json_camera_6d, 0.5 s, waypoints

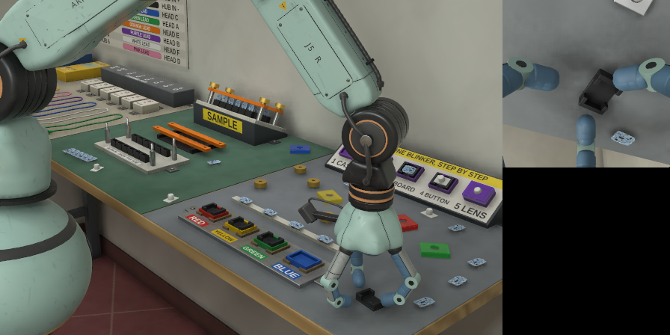R 160 186 944, 0 93 37, 84 -20 50, 49, tips 0 -32 133, 28 16 134, -28 16 133. Base. Camera 1327, 0 -93 -36
{"arm": {"position": [0.160, 0.186, 0.944], "rotation": [-0.540, -0.309, 0.783, 0.842, -0.197, 0.503], "gripper": 0.049, "thumb": [0.000, -0.032, 0.133], "index": [0.028, 0.016, 0.134], "middle": [-0.028, 0.016, 0.133]}, "base": [0.000, 0.000, 0.000]}

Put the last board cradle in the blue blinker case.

{"arm": {"position": [0.161, 0.193, 0.947], "rotation": [-0.540, -0.307, 0.783, 0.841, -0.198, 0.503], "gripper": 0.040, "thumb": [0.000, -0.027, 0.132], "index": [0.024, 0.014, 0.133], "middle": [-0.024, 0.014, 0.132]}, "base": [0.000, 0.000, 0.000]}
